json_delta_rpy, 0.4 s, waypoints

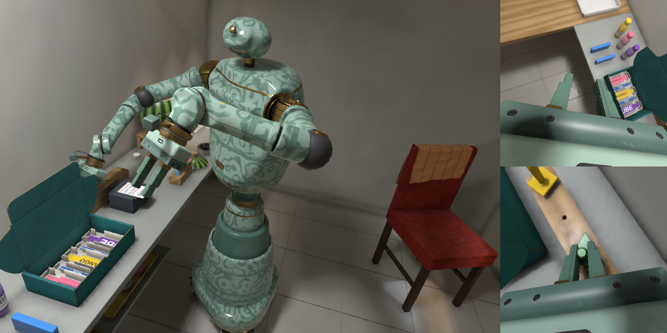R 625 -221 98, 54 19 -82, 33 -94 0, 14. L 574 355 463, 61 8 -78, 14 -99 0, 34. Base. Camera 772 962 888, -54 -67 -50, -81 58 10

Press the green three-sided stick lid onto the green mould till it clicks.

{"right": {"position": {"x": -0.4, "y": 0.5, "z": 33.7}, "rotation": {"roll": -0.1, "pitch": -0.1, "yaw": -0.1}, "grip": 0.00}, "left": {"position": {"x": -0.1, "y": 0.1, "z": 0.0}}}
